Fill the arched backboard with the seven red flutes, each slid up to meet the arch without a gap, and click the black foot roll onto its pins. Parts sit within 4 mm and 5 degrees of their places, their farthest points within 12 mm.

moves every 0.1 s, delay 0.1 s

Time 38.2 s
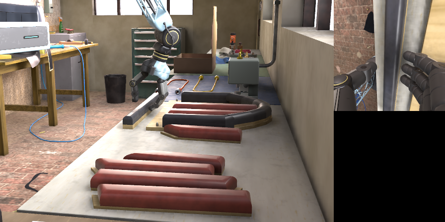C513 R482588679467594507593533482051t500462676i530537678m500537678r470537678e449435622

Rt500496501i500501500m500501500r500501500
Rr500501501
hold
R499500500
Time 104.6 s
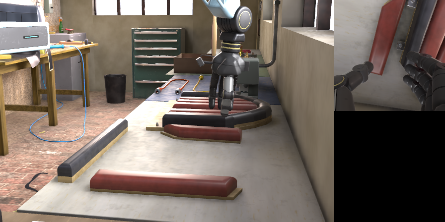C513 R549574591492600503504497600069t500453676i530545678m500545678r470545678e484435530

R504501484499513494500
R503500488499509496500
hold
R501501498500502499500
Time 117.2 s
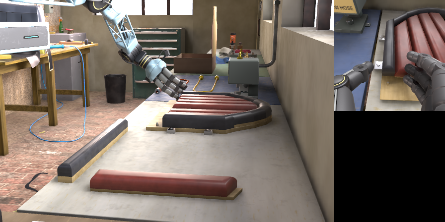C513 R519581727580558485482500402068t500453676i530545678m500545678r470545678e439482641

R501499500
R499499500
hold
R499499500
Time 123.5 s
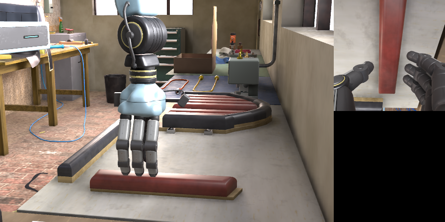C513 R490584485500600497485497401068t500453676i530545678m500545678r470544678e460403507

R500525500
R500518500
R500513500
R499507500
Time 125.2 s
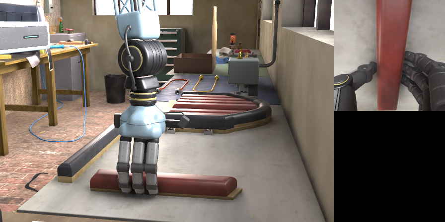C513 R490594485500600497484497401048t500464675i530536678m500535678r470535678e466413503

R500483500t500529490i500481496m500481496r500481496
R500470502t500527490i500481495m500480495r500481496
R500460505e478468510
R501459516t500527490e478466518
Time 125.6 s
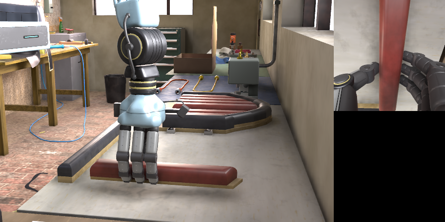C513 R490586485500600497484497401039t500469674i530532677m500531678r470531677e463407505

R501465531e483471531
R502475547e490478542
R502483556500500500500e495484546
R502489558
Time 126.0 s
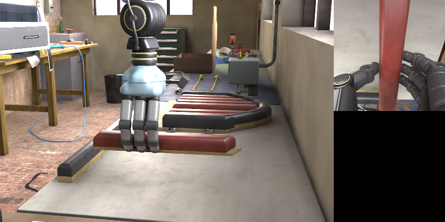C513 R491573499500600497484497401039t500469674i530532677m500531678r470531677e456395516

R502493558
R502496560500500500500
R502498561
R502498560
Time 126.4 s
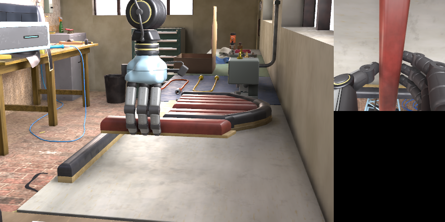C513 R492570524500600496484497401039t500469674i530532677m500531678r470531677e455392536

R502498559
R502498559
R502499560
R502500560
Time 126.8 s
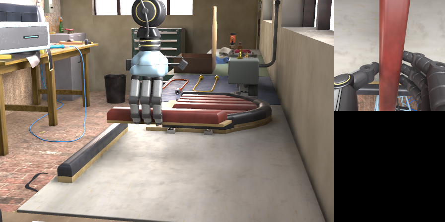C513 R492570548500600496484496401039t500469674i530532677m500531678r470531677e453391555

R503500560500500499500
R502500560
R502500560e487506542
R502500559e487507540
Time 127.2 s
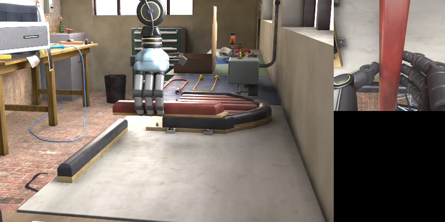C513 R493570573501600496484496401039t500469674i530532677m500531678r470531677e449393574

R502500560e486508540
R502499560e485509539
R502500560e484510537
R502500559500500499500e484512536
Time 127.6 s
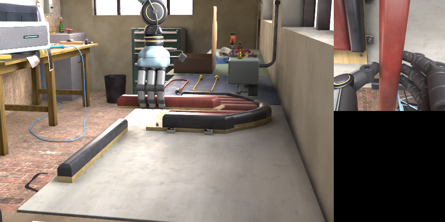C513 R494570598501600496484496401039t500469674i530532677m500531678r470531677e443396591

R502501559e485513535
R502501559e486514534
R502502560e487517533
R502503560500500499500e487519531
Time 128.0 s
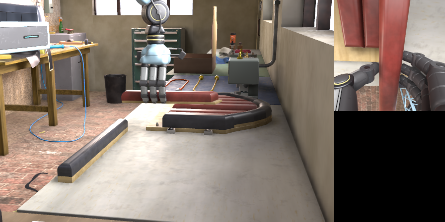C513 R495570623501600496484496401039t500469674i530531677m500531678r470531677e437401606

R502504560e488521530
R502506558e490523529
R502507556e492524528
R502508548e494523524
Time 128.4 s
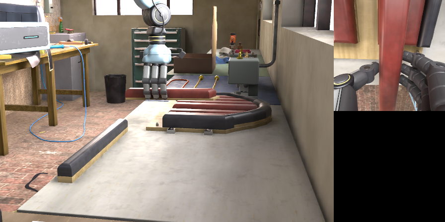C513 R496572647501600495483495402039t500469674i530531677m500531678r470531677e431410619

R501507536e496519518
R501505520e499512510
R500502508e500504503
Rt500526491i500484496e501501500
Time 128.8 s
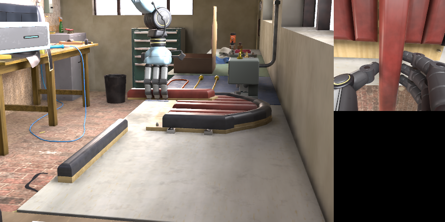C513 R496575660501600495483496401039t500469674i530531677m500531678r470531677e429417627

R500499499500501500500
hold
hold
hold
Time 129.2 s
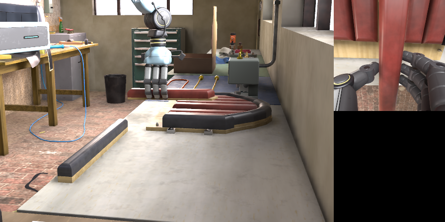C513 R496575660501600495483496402039t500468675i530531677m500531678r470531677e429418627

hold
R501510500500500501500
R501520500501499503500
R502527499
R501525499501500502500
R499522499t500525492i500485496m500484496r500485496
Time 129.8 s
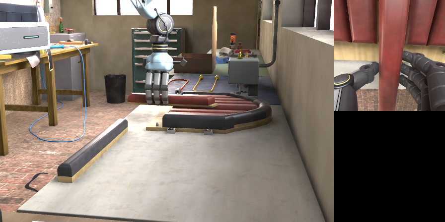C513 R497582660498600496484496401039t500468675i530531677m500531678r470531677e433423628

R500518500500500500500
R500514500
R499510500
R499505500
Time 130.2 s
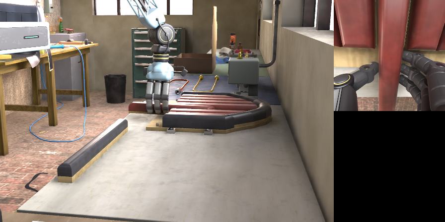C513 R497590660498600496483495402040t500468675i530531677m500531678r470531677e436429629

hold
Rt500524492i500487496m500486496r500486496
hold
Rt500518495i500490498m500489497r500490498
Rt500506498i500496499m500496499r500497499
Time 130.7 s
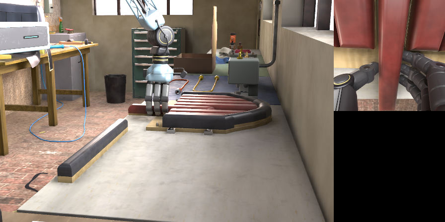C513 R497591660498600496483496401040t500468675i530531677m500531678r470531677e436429629

R500500500t500499500i500500501m500501500r500501500
Ri500501500
R500499500
Rt500500499m500500499r500500499
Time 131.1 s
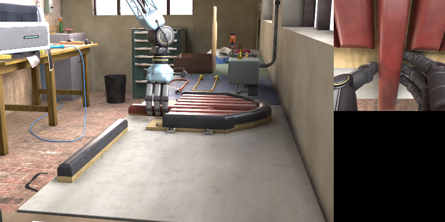C513 R497591660498600496483496401045t500465675i530534678m500533678r470533678e436429629

R499498500t500498500i500502500m500502500r500502500
R497492500500499496500t500494500i500506500m500507500r500506500
R493485501500497490500t500490501i500511500m500511500r500511500
R484480504500494486500t500489500i500510500m500510500r500510500
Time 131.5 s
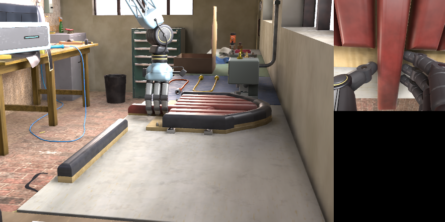C513 R496589660502600496484496401054t500461675i530538678m500538678r470537678e435428630

R477479506500490484500t500493500i500506500m500505500r500506500
R470483508501487485500t500497500i500502500
R466488509503485487500
R464492510504484489500
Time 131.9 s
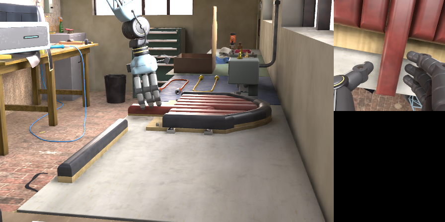C513 R487582663522598500499500400069t500453675i530545678m500545678r470545678e418418634

R464493510504483490500
R464494510504483490500
R465494510505483490500
R468495508505483490500
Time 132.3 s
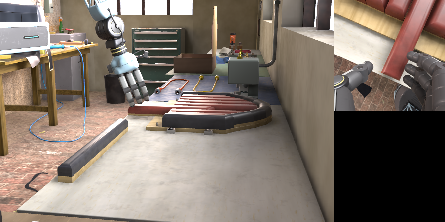C513 R473579668535593513523505403069t500452676i530545678m500545678r470545678e405411635

R473496508505483491500e482495503
R478499508504483491500e485500505
R483501507504483490500e488504507
R487502506504483490500e491507508
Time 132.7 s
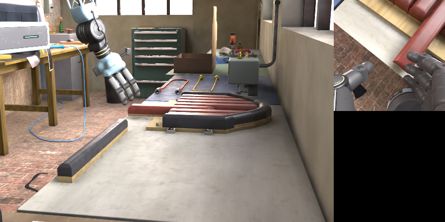C513 R462577672542586528546506412069t500452676i530545678m500545678r470545678e398408636

R489501506504483490500
R489502506505483491500
R489503506506484491500e513510503
R494503504506485492500
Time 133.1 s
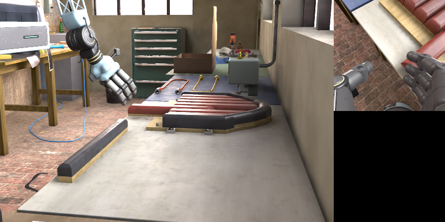C513 R457578675545578543567503426069t500452676i530545678m500545678r470545678e395412639

R499504502505487493500
R508507499504491495500
R518508496502495497500
R530506493501497498500e526510497
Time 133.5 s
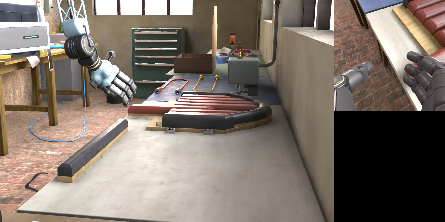C513 R458580676544571555578500437069t500452676i530545678m500545678r470545678e401417641

R536503492e528507493
R538501492e530505490
R538501493e529503489
R539501493e528503489
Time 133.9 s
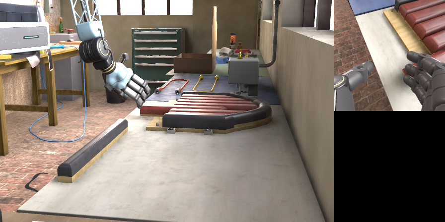C513 R472581673543570556579500439069t500452676i530545678m500545678r470545678e412420638

R538501493e527504488
R538500492e527504487
R537500492e526504487
R533500493e522504489
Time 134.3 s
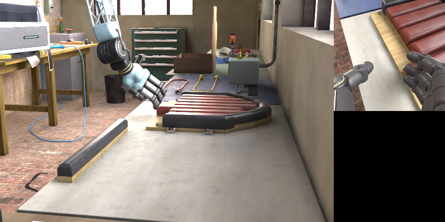C513 R488582670543571556579500439069t500452676i530545678m500545678r470545678e423422634

R527500495e518504490
R519500497e513502493
R512499497e508501495
Re503500498
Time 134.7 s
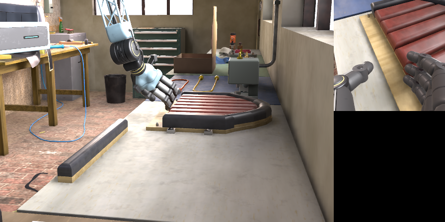C513 R498582668543571556579500439069t500452676i530545678m500545678r470545678e431423629

hold
R499499501
R498499501r500501501
Rr500501501
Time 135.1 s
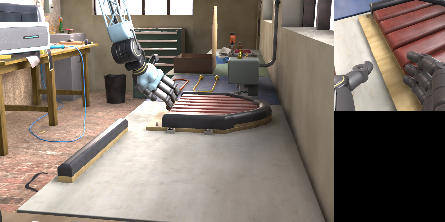C513 R499582668543570556579500439069t500452676i530545678m500545678r470544678e432423629

hold
hold
R492489499500499500500t500502500i500498500m500498500r500498499
R485479497500496500500t500505500i500495500m500495500r500495499
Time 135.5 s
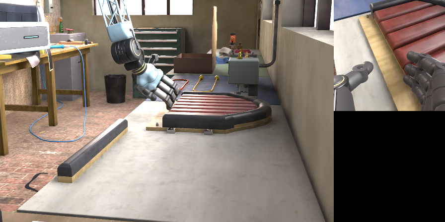C513 R499582668543570556579500439069t500453676i530545678m500545678r470545678e431423629

R485474492500492500500r500495500e499475483
R491477486500488500500t500505500i500495500m500495500r500495500e508478477
R495483481499484501500t500505500i500495500m500495500r500495500e515481473
R495487479498482501500t500505500r500496500
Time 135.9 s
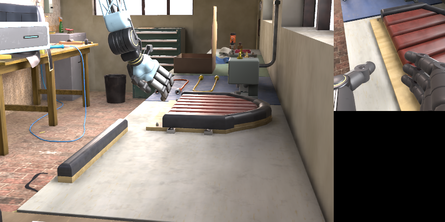C513 R493572665536570561586499449059t500457676i530540678m500539678r470539678e431414623

R493492477497481500500t500503500i500499500m500499500r500499500
R493495477496481500500t500512498i500494499m500494499r500494499
R494497478496481500500t500501500i500499500m500499500r500500501e514494481
R495497478496481499500t500508499i500495500m500495500r500495500e512495485
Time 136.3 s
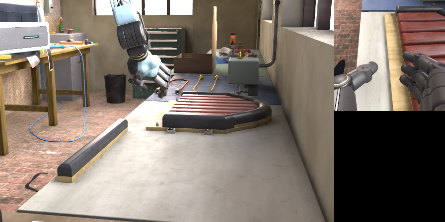C513 R490569656520573565596497473047t500465675i530535678m500535678r470535677e437409613

R494499478495481499500t500496501i500501501m500502501r500501501e510497488
R494500478495481499500t500497501r500501500e508498489
R494501478495481498500i500502500m500502500
R493500478496481498500
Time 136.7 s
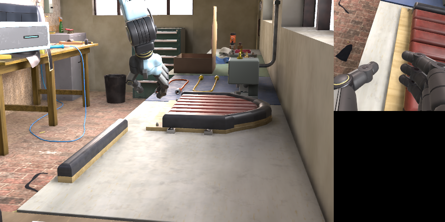C513 R487568647505577563600494500048t500463676i530535678m500535678r470535678e441407608

R493500479496481498500
R494501479496482497500t500499500
R494501479496482496500
R493500480496482496500e500501501
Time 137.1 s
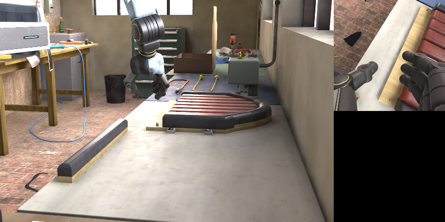C513 R484569638493581559596490526050t500462676i530536678m500536678r470536678e443407605

R493500480497481497500e500501502
R493501480497481497500
R493501479497482496500
R493501479497482495500
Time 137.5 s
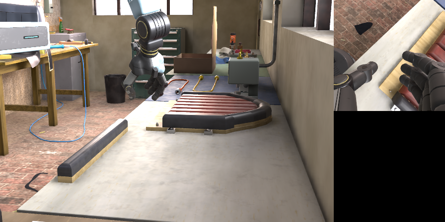C513 R481569630482584552585486551050t500462676i530536678m500536678r470536678e443407605

R493501479498482495500
R493501480498482496500
R493501479498482496500
R492500480499482495500
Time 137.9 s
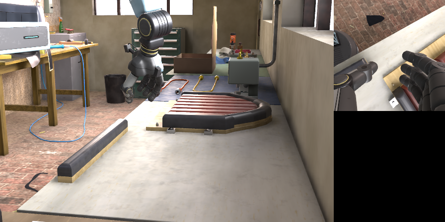C513 R478569621476586544568482571050t500462676i530536678m500536678r470536678e443406604

R492500479500482495500
R493500479500482495500
R494501480500482495500
R493501480500481495500
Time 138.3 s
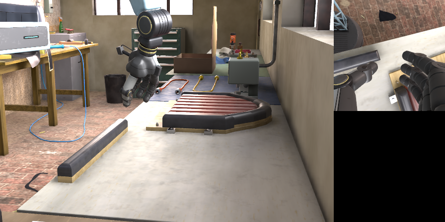C513 R475570612472588538546478586050t500462676i530536678m500536678r470536678e444405603

R492500480500482495500
R492500479501482495500
R492501479501482496500
R493501479501482496500
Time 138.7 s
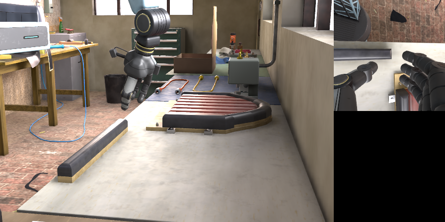C513 R472570604470590531521474594050t500462676i530536678m500536678r470536678e444404601

R493501480502482496500
R492500480502482496500
R492501479503482496500
R493501480503482496500
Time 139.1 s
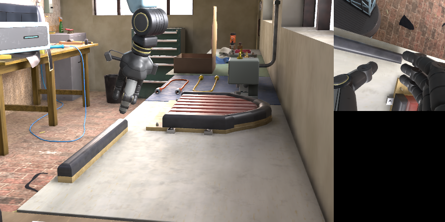C513 R469570595468591526495471595050t500462676i530536678m500536678r470536678e445403598

R493501479503482496500
R493500479503482496500
R492500479504482497500
R492500479504482497500
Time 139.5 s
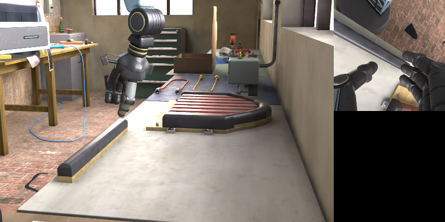C513 R466571587467592523468467589050t500462676i530536678m500536678r470536678e447401593

R492501479504482497500
R493501480504482498500
R493501479504482498500
R493501479504482499500
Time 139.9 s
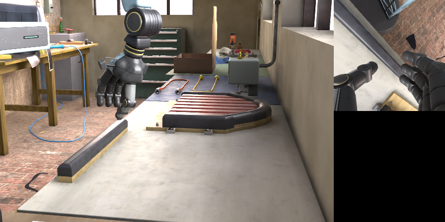C513 R463571579465592520446463575050t500462676i530536678m500536678r470536678e449400587

R492500479505482499500
R492500479505482499500
R493501479505482499500
R493501480504482500500
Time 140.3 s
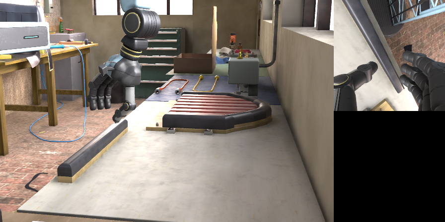C513 R460571570462591517428460556050t500462676i530536678m500536678r470536678e452400582

R493501480504482500500
R493501480505482500500
R493501480505482501500
R493501481504484501500
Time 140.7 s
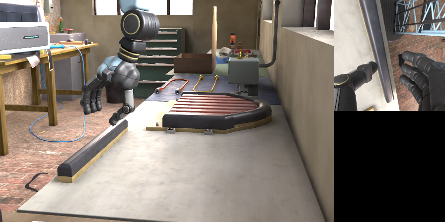C513 R457572561459590513416457533050t500462676i530536678m500536678r470536678e455400576

R494500486503487501500
R496500490502491501500
R498500494
hold
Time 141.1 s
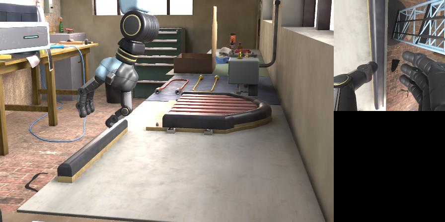C513 R455572556456589510412455516050t500462676i530536678m500536678r470536678e457401573

hold
hold
R500510500
R501520499
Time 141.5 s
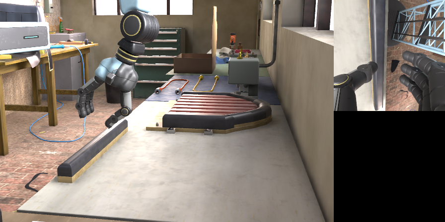C513 R455572556456589510412454516050t500462676i530536678m500536678r470536678e457401573

R501528499500499500500
R501529499
R499527499
R499524500
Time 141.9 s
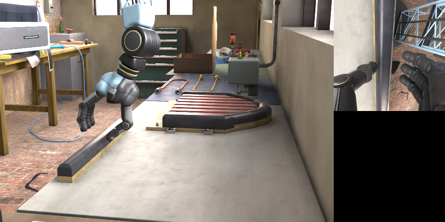C513 R455584555455589509413454516050t500462676i530536678m500536678r470536678e464409573

R500519500
R500513500
R500506500
hold
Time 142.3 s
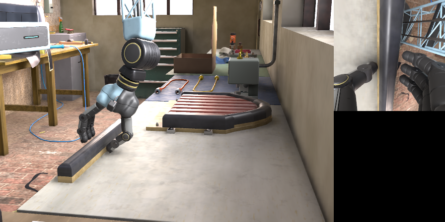C513 R455591555455589509412454516049t500463676i530536678m500536678r470536678e469416573

hold
Rt500503500i500497500m500497500r500496500
Rt500506500i500493500m500493500r500493500
Rt500510500i500490500m500490500r500490500
R500500499t500511500i500489500m500489500r500489500
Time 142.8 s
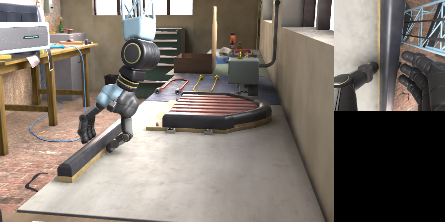C513 R455591555456589509412455516044t500465676i530533678m500533678r470533678e469417573

Rt500502500i500499500m500500499r500499500
Rt500504498i500500499m500500499r500500499
R500495500t500508497i500496498m500496498r500495498
R500485500t500510498i500494499m500494500
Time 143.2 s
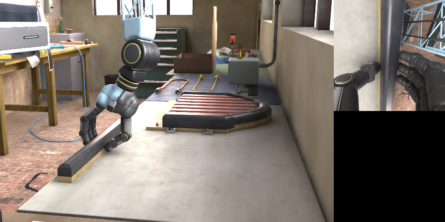C513 R455591555456589509412455516036t500469676i530529678m500529678r470528678e469417573

R500472501500501500500t500509498i500494499m500494499r500494499
R500462503500502500500t500509498i500495499r500495499
R504463511500504500500t500510497i500495499m500495499r500495499
R509472522500508500500t500511497i500495499r500495499
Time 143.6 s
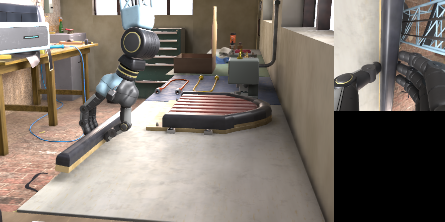C513 R455581556456589510412455517031t500471676i530526678m500526678r470526678e463408574

R514482530500513501500i500494499m500495499r500494499
R518489531500517501500t500512496m500494498
R520493527500519500500t500513496i500493498r500493498
R521496525500519500500
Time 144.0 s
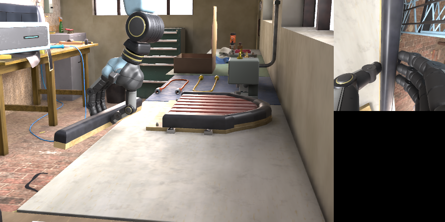C513 R460572567458589517417455531030t500472676i530526678m500525678r470525678e456402577

R521498523500520500500t500514496i500493498m500493499r500493498
R521499522501520500500t500515495i500492498m500493498r500492498
R521499521501520500500
R520499520501520500500t500516495i500491498m500492498r500491498
